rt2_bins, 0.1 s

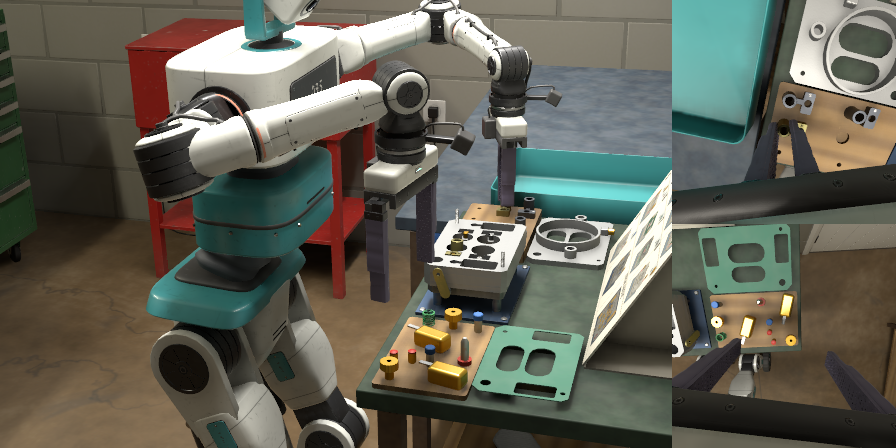R 411 -351 168, 0 0 -100, -15 -99 0, 128. L 416 269 49, 0 0 -100, 41 -91 0, 18. Base. Camera 826 -1628 794, -34 86 -38, 93 36 -4

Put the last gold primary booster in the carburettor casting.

0 128 128 128 128 128 128 0 128 128 128 128 128 128 255 128 128 128
